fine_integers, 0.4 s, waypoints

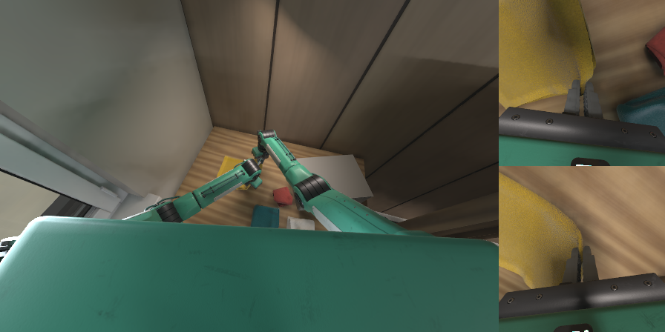R 677 -27 882, 2 13 -99, 48 -87 -10, 5. L 523 15 883, 16 -1 -99, -67 -74 -10, 7. Base. Head 3 58. Camera 126 4 1702, 53 3 -85, 5 -100 0
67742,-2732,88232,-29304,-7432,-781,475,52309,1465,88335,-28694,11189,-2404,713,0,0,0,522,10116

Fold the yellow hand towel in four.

67769,-2741,88239,-29308,-7395,-900,0,52298,1453,88410,-28704,11148,-2422,655,-3,-2,0,495,10111
